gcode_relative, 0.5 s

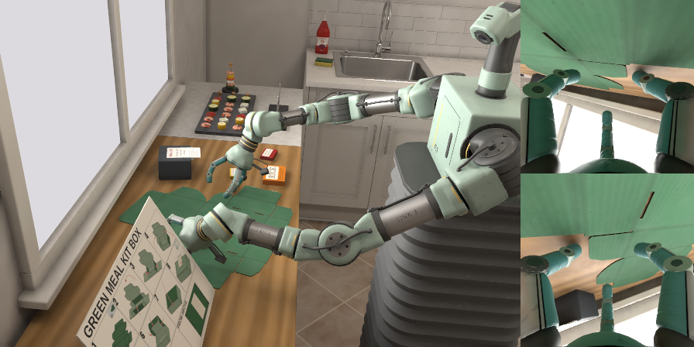R 679 -251 917, 43 23 -87, 55 69 46, 83, tips 0 -48 146, 43 25 147, -43 25 147. L 754 57 920, 56 -51 -65, 10 82 -56, 82, tips 0 47 146, 43 -25 147, -44 -25 147. Base. Camera 481 1184 1765, 5 -88 -48, -100 -8 5

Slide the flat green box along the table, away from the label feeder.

T1 G91 G1 X-10.4 Y15.0 Z3.4 A0.0 B0.4 C3.1 S86.6
T1 M100 (thumb) 0.0 -2.5 0.3
T2 G91 G1 X-24.5 Y-6.1 Z3.2 A1.2 B1.9 C0.5 S87.3
T2 M100 (thumb) 0.0 3.0 -0.8
